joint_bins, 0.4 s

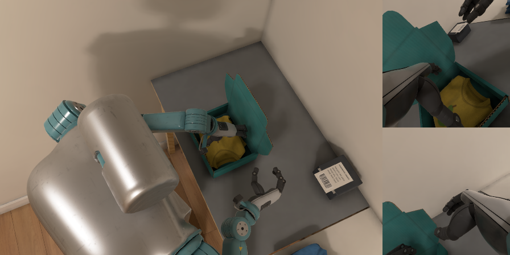R joints -11 35 -27 130 -41 -40 145, 436 -168 182, 70 67 -26, 69 -72 0, 45, tips 15 16 124, 21 76 125, 4 77 125. L joints 29 12 -46 111 12 -84 25, 439 19 108, 0 0 -100, -89 45 0, 96, tips 15 33 109, 21 -126 111, 4 -127 111. Torso joints 345. Base. Camera 15 -260 1254, 30 32 -90, 73 -69 0

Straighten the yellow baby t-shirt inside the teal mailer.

128 128 128 128 128 128 128 120 128 128 128 128 128 128 128 128 128 126 130 129 128 128 133 127 255 128 123 131 128 140 135 128 139 135 128 128 128 128
